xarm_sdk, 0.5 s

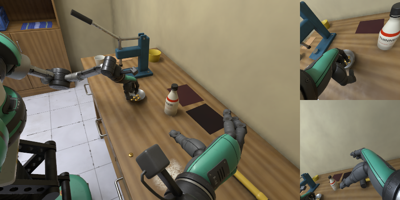R 515 -359 1187, 37 87 -32, 90 -25 36, 96, tips 15 -12 123, 21 106 124, 4 106 125, -13 107 122, -28 104 102. L 546 111 911, 10 -24 -96, -75 -65 8, 16, tips 17 -25 106, 17 -69 108, 6 -44 74, -10 -40 66, -21 -39 59. Camera 300 -540 1454, 36 69 -63, 91 -42 5
right.set_servo_cartesian([514.9, -358.6, 1187.5, 131.7, -61.2, 118.7])
right.set_gripper_position(850)
right.move_thumb(14.9, -12.0, 123.1)
right.move_index(21.1, 105.6, 124.2)
right.move_middle(3.9, 106.3, 125.3)
right.move_ring(-12.6, 106.7, 121.6)
right.move_little(-28.1, 104.4, 102.2)
left.set_servo_cartesian([545.9, 110.6, 910.8, 175.1, -14.4, -47.8])
left.set_gripper_position(142)
left.move_thumb(17.3, -25.2, 106.1)
left.move_index(17.1, -68.7, 107.8)
left.move_middle(6.5, -43.7, 74.2)
left.move_ring(-9.9, -40.4, 65.7)
left.move_little(-21.4, -39.4, 59.2)

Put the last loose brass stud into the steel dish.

right.set_servo_cartesian([515.1, -358.7, 1187.3, 131.7, -61.2, 118.7])
left.set_servo_cartesian([488.7, -2.8, 901.1, 176.4, -19.9, -65.6])
left.set_gripper_position(141)
left.move_thumb(17.3, -25.1, 106.1)
left.move_index(17.1, -68.8, 107.7)
left.move_middle(6.5, -43.7, 74.3)
left.move_ring(-10.0, -39.9, 65.0)
left.move_little(-21.2, -39.3, 59.2)
